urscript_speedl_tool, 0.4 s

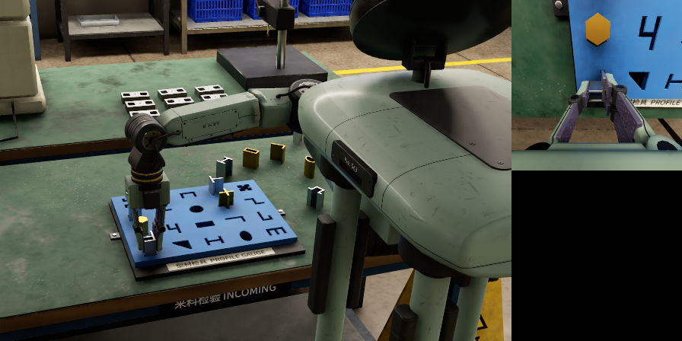R -193 808 1290, 0 100 0, 94 0 34, 23. Base. Camera 851, 2 44 90, 100 -4 0

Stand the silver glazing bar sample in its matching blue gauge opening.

speedl(in_tool([0.000, 0.000, 0.002, 0.00, 0.00, 0.00]), a=5)
rq_move(174)
set_base([0.000, 0.000, 0.000])
